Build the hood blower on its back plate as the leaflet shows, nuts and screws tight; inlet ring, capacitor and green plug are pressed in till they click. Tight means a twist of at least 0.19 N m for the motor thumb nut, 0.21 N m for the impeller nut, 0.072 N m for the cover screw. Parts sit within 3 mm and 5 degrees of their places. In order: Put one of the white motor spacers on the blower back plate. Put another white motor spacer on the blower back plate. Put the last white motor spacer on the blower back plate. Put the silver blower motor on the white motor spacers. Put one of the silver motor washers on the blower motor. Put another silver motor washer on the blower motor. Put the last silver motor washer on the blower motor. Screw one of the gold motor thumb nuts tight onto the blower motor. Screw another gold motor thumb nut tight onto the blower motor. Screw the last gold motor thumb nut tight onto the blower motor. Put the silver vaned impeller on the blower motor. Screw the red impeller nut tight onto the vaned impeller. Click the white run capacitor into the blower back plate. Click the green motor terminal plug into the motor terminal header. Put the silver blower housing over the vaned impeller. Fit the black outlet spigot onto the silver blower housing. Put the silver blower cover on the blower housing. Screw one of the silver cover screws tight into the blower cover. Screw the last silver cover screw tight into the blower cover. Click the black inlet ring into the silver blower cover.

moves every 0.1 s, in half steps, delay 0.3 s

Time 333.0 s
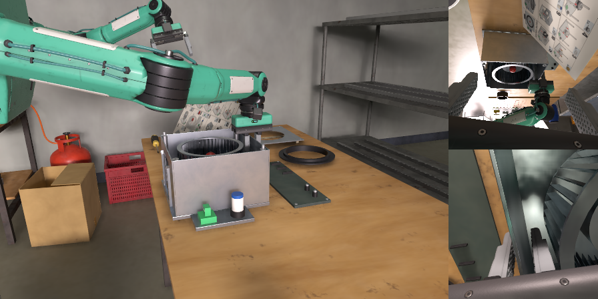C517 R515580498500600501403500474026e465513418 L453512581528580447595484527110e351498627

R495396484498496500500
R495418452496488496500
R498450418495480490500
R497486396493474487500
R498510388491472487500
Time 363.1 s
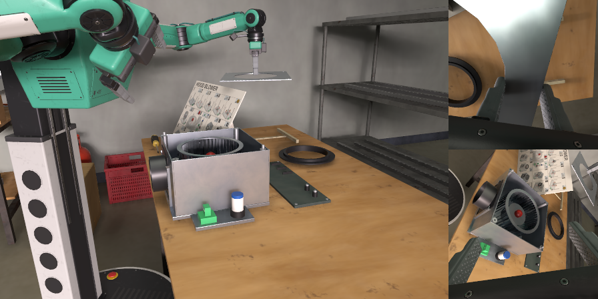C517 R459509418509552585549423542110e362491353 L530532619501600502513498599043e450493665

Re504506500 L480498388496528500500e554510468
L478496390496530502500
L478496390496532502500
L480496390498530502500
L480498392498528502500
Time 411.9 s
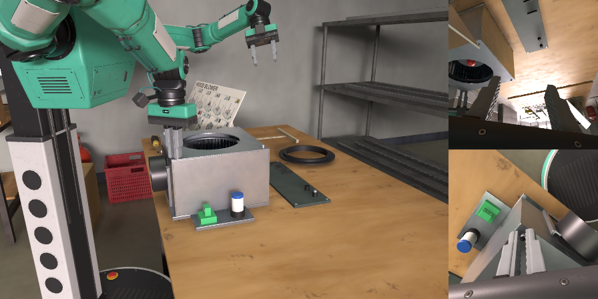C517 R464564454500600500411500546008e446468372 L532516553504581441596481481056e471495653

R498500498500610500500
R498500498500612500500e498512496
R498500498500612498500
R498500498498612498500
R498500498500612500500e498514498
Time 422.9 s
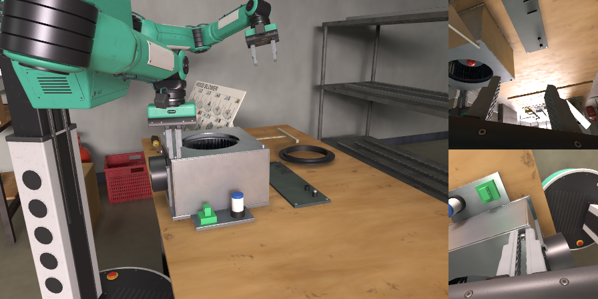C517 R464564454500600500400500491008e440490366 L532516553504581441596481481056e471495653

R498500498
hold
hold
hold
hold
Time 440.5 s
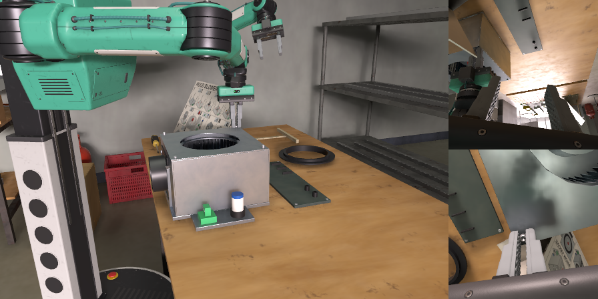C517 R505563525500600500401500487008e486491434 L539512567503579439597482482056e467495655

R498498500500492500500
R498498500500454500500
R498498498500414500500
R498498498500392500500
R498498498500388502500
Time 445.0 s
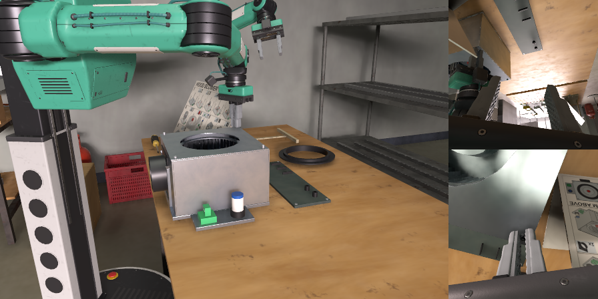C517 R504563525500600500440500580007e486489435 L539512567503579439597482482056e467495655

R498500498500610498500
R498500498500612498500
R498500498500612498500
R496500498500612498500
R496500498500612498500
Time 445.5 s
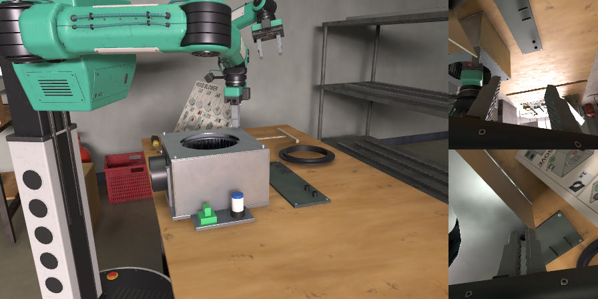C517 R504563525500600500537500593007e486489435 L539512567503579439597482482056e468495655

R496500498500612500500
R496500498500612500500
R496500498500612498500
R496500498500612498500
R496500498500612500500
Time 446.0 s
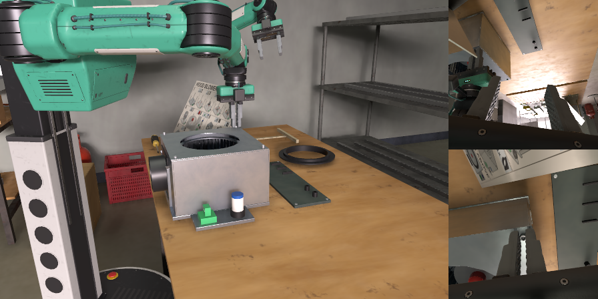C517 R505563525500600500599500517007e486490435 L539512567503579439597482482056e468495655

R496500498500612500500e500500502
R496500498500612500500
R496500498500612498500
R496500498498612498500
R496500498500612500500
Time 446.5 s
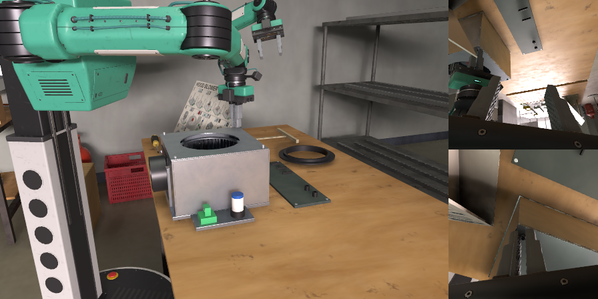C517 R505563525500600500566500425007e486491435 L539512567503579439597483482056e467494655

R496500498500612500500
R496500498500612500500e502500506
R496500498500612500500
R496500498500612500500
R496500498500612500500
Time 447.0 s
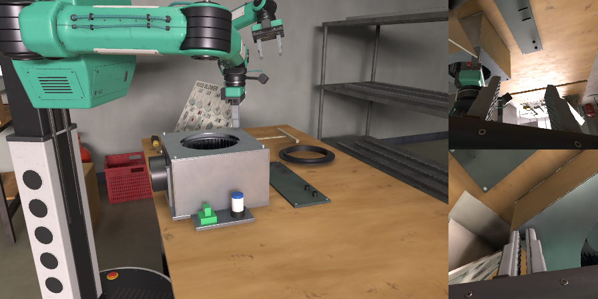C517 R505563525500600500470500405007e486491434 L539512567503579439597482482056e467494655

R496500498500604500500
R496500498498566500500
hold
R496500498500504500500
hold
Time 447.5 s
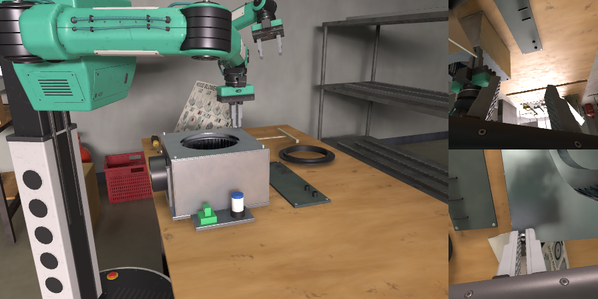C517 R505563525500600500403500474007e486491434 L539512567503579439597482482056e468495655

hold
R496500498500498500512
hold
hold
R498498500500500500500
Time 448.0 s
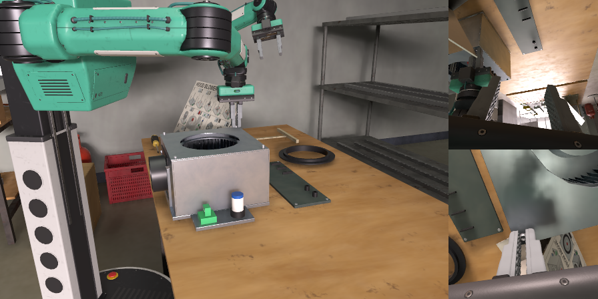C517 R505563525500600500401500485007e486491434 L539512567503579439597482482056e468495655

R498498500500492500500
R498498500500454500500
R498496498500414500500
R498496498500392500500
R496498498500390500500
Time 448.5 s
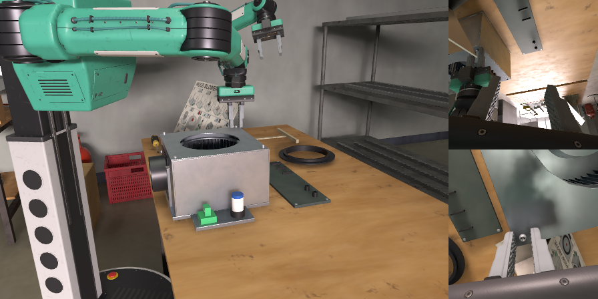C517 R504564525500600500401500483019e486492434 L539512567503579439597482482056e468495655

R496498498500390500500
R498498498500388502500
R498498498500388502500
R498498500502388500500
R498498500502388500500
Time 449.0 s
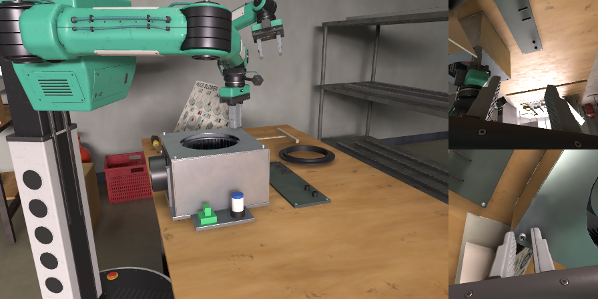C517 R504563525500600500452500412019e486491435 L539512567503579439597482482056e468495655

R498498498500388500500
R496498498500388500500
R498498498500388500500e502494506
R498498498500388502500
R498498500500388502500
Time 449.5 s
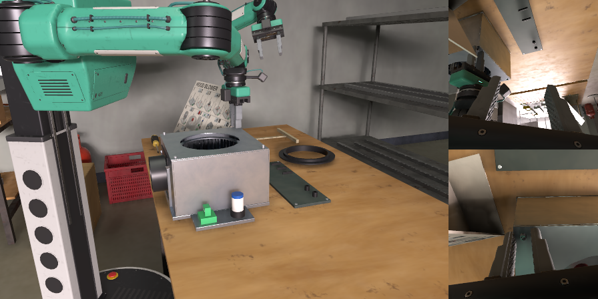C517 R504563525500600500550500414019e486491435 L539512567503579439597482482056e468495655

R496498500500388502500
R496500498500388500500
R498500498502388500500
R498498498502388502500
R498498498500388502500e500496502
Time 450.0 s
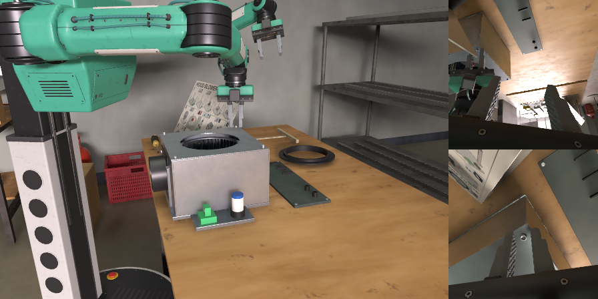C517 R504563525500600499600500498019e486490435 L539512567503579439597482482056e468496655

R498498498500388500500
R496498500500388500500
R496500498500388500500
R498498498500388500500
R498498498500388502500
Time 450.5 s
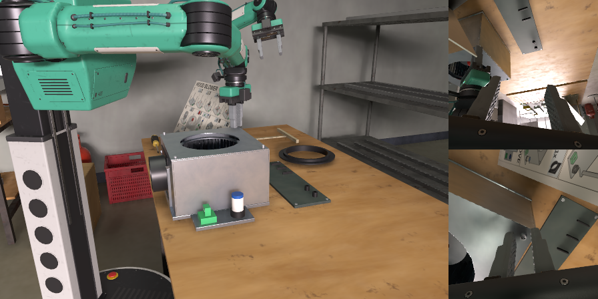C517 R505563525500600500554500584019e486489435 L539512567503579439597482482056e467494655

R498498498500388502500
R498498500500388500500
R498498498500388500500
R496498498500396500500
R498498498500434500500
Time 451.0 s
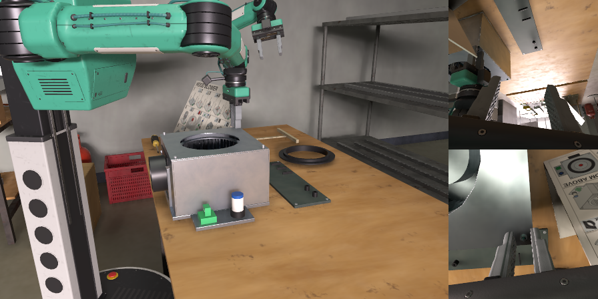C517 R504563525499600500456500590019e486490435 L539512567503579439597482482056e467495655

R498498498500474500500
hold
hold
R498498500500502500481
hold
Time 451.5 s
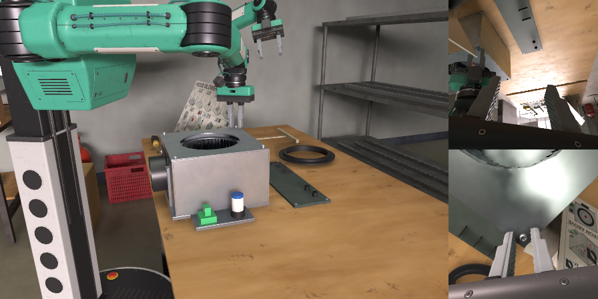C517 R504563525500600500408500540019e486490435 L539512567503579439597482482056e467495655

hold
hold
R496498498500508500500
R496498498500546498500
R496498498500586498500
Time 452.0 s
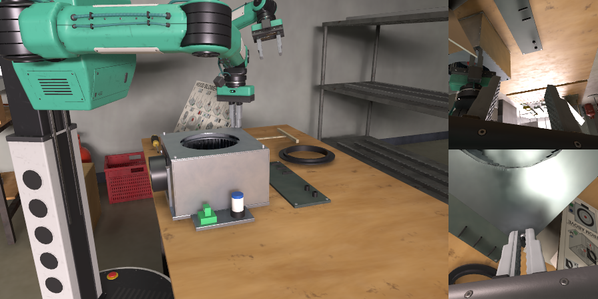C517 R505563525500600500409500540008e486490435 L539512567503579439597482482056e467495655

R496498498500606498500e502496504
R498498498500612500500
R498498498500612500500
R498498498500612498500
R498498498500612498500
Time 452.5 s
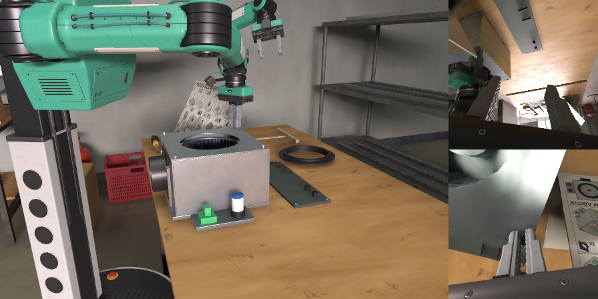C517 R504563525500600500441500580008e486489435 L539512567503579439597482482056e467495655

R498498498500612498500
R498498498500612498500
R498498498500610498500
R498498498500612498500
R498498498500612498500
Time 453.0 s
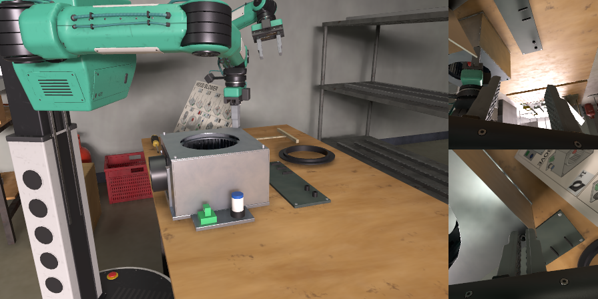C517 R504563525500600500538500592008e486489435 L539512567503579439597482482056e468495655

R496498498500612498500
R496498498500612498500
R496498498500612498500
R496498498500612498500
R496498498500612498500
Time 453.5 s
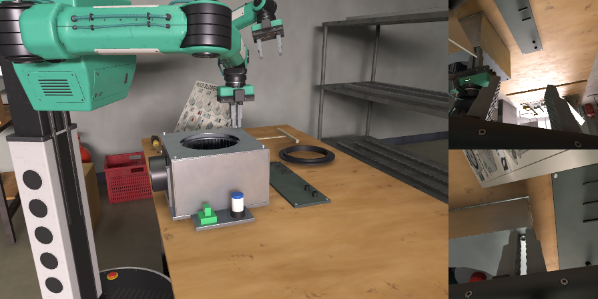C517 R505563525500600500599500516008e486490435 L539512567503579439597482482056e468495655

R496498498500612500500e500500502
R496498498500612500500
R496498498500612500500
R496498498500610500500
R496498498500610500500
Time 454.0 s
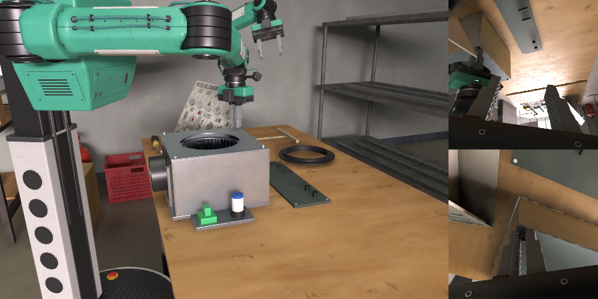C517 R505564525500600500565500424008e486491435 L539512567503579439597483482056e467494655

R496498498498612498500
R496498498498612498500e502498506
R496498498500612500500
R496498498500612500500
R496498498500612500500
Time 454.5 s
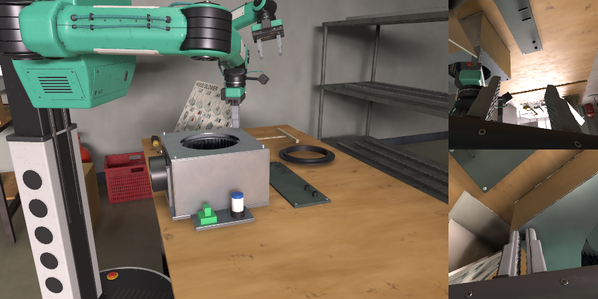C517 R505564525500600500470500405008e486491434 L539512567503579439597483482056e467494655

R496498498500604498500
R496498498500568500500
R496498498500526500500
hold
hold
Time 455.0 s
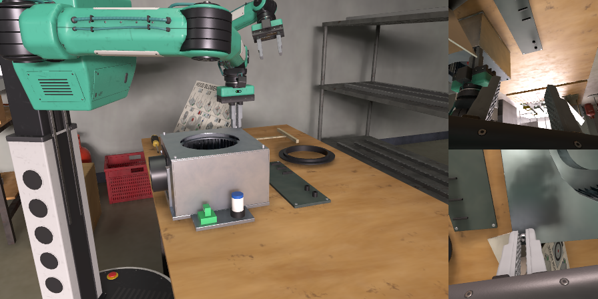C517 R505564525500600500403500474008e486492434 L539512567503579439597482482056e467495655

R496498498500500500511
hold
hold
hold
R498498500500492500500
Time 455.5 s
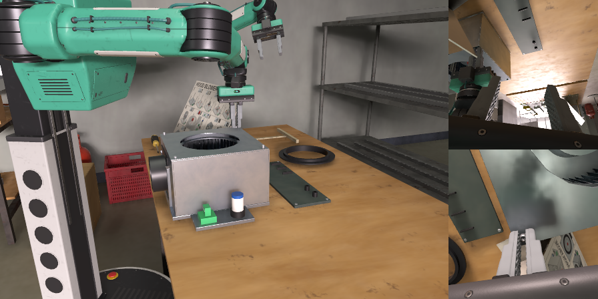C517 R504564525500600500401500486017e486492434 L539512567503579439597482482056e467495655

R498498500500454500500
R498498498500414500500
R498498498500392500500
R498498498500388500500
R498498500500386502500
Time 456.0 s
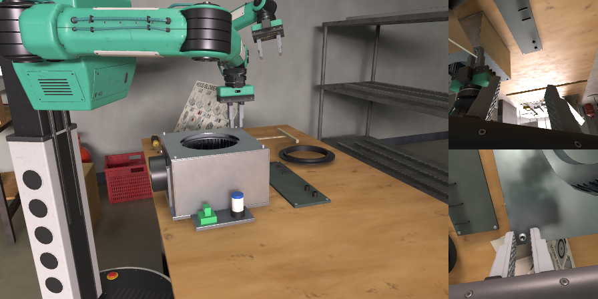C517 R504564525500600500407500464019e486492434 L539512567503579439597482482056e467495655

R498496500500388502500
R498496498500388500500
R496498498502390500500
R496498498502388500500
R498498498500388500500e502492506
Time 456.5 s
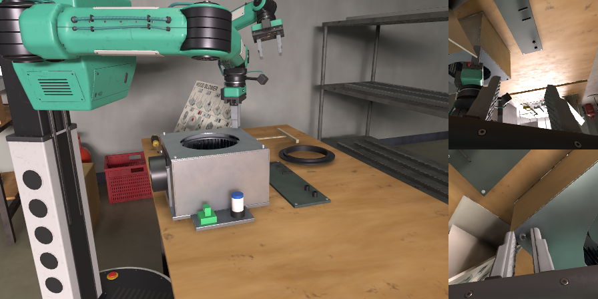C517 R505563525499600500481499402019e486491435 L539512567503579439597482482056e467495655

R498498498500390500500
R498498500500390502500
R498498498500388502500
R498500498500388500500
R496498498502388500500
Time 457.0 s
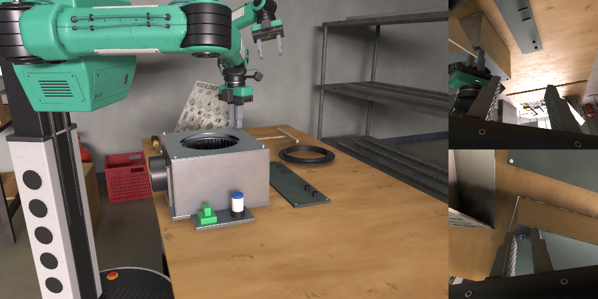C517 R504563525500600500574500432019e486490435 L539512567503579439597482482056e468495655

R496498498500388502500
R498498498500388502500
R498498500500388500500
R498498500500388500500e500496502
R498498498500388500500
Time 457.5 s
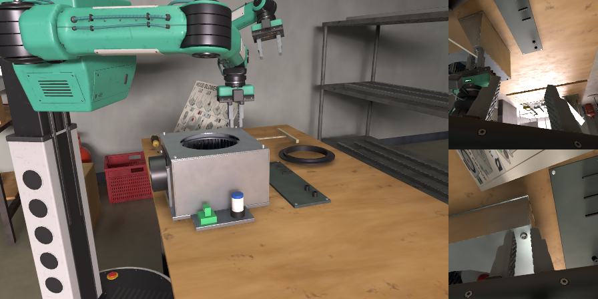C517 R504563525500600500596500528019e486490435 L539512566503579439597482482056e468495655

R498500498500388502500
R496500498500388502500
R498498498500388502500
R498498498500390500500
R498498498500388500500
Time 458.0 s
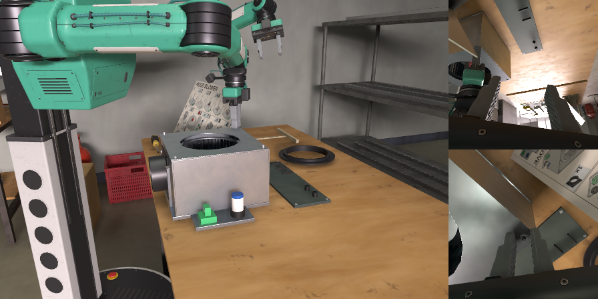C517 R504564525500600500526500597019e486490435 L539512567503579439597482482056e467494655

R496496498500388500500
R498498498500388502500
R498498500500396502500
R498498500500434500500
R498498498500474500500
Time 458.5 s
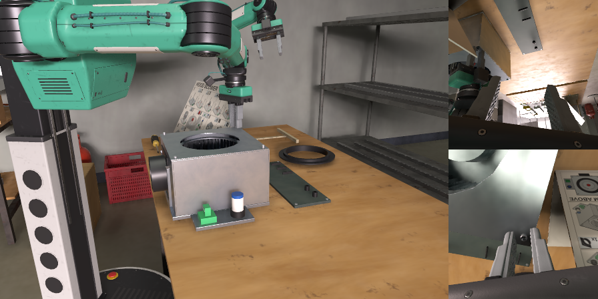C517 R504563525500600500431500573019e486489435 L539512567503579439597482482056e467494655

R496498498
hold
hold
hold
R498500498500500498481
R498500498500508498500
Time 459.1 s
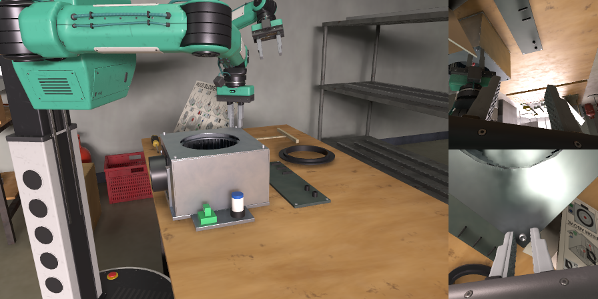C517 R504563525499600500408500540019e486489435 L539512567503579439597482482056e467494655

R498500498500546500500
R498500498500586500500
R498500498500606498500e500500500
R498500498500612498500
R498500498500612498500
R498500498500612500500
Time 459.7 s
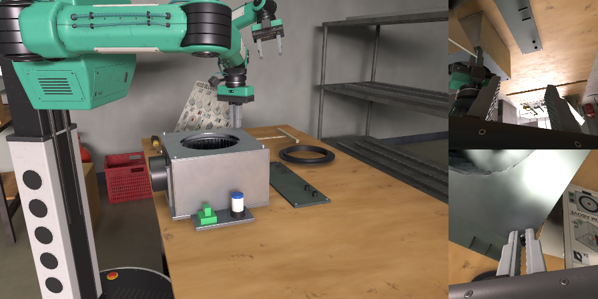C517 R504564525500600500426500567008e486490435 L539512567503579439597482482056e467494655

R498500498500612498500
R498500498500614498500
R498500498500612498500
R498500498500612498500e500496500
R498500498500612498500
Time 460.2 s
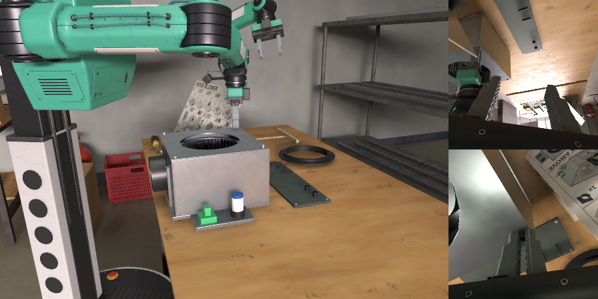C517 R504564525500600500518500598008e486490435 L539512567503579439597482482056e467495655

R498500498500612498500
R498498498500612498500
R496498496500612498500
R496498496500612498500
R496498496500610498500
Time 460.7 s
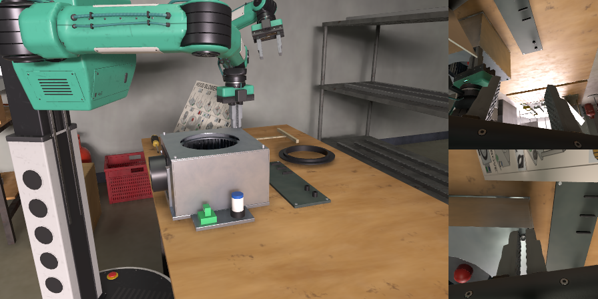C517 R504564525500600500593500536008e486490435 L539512567503579439597482482056e467495655

R496498498500612500500
R496500498500612500500
R496500498498612500500
R496500498498612500500
R496500498500612498500
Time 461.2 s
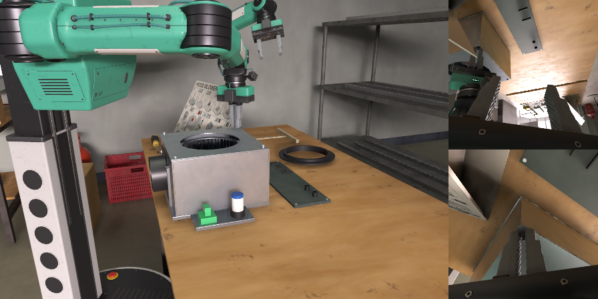C517 R505564525500600500579500439007e486491434 L539512567503579439597482482056e467495655

R496500498500610498500
R496500498500610500500
R496500498500612500500
R496500498500612500500e500500502
R496500498500612500500
